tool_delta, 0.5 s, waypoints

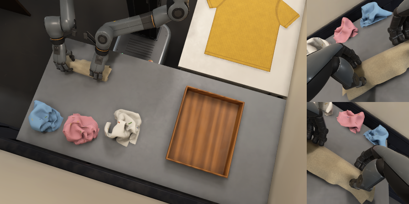R -434 1127 438, 16 99 -6, -24 -2 -97, 37, tips 17 20 124, 26 73 124, 6 73 125, -15 73 121. L -297 1126 403, -18 98 1, 24 3 97, 37, tips 17 -20 124, 26 -73 125, 6 -73 125, -15 -73 121. Base. Camera 1165, 0 98 20, 100 0 0

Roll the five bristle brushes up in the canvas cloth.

R499515501500500500499t500501500i500500500m500501500 L499486502500500500499t499499500i500500500m500500500r500500500 B500500500
